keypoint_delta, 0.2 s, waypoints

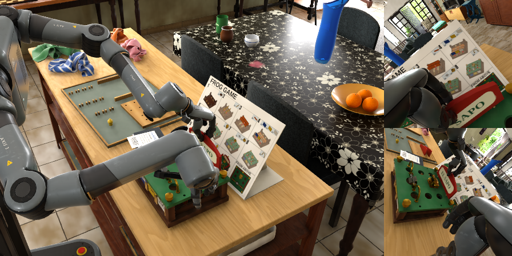R 19 742 726, 0 100 0, 27 0 96, 33, tips 16 22 123, 26 71 124, 6 71 124, -13 40 67. L 41 786 1055, 6 100 1, -87 6 -49, 5, tips 17 -34 123, 24 -56 124, 6 -55 124, -14 -42 56. Base. Camera 983, 0 58 82, 100 1 0

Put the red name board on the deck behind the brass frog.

R500500500t500500500i500501500m500500500r500500500 L500499499503500502495501498t502483494i499509497m500508496r500500500 B500500500
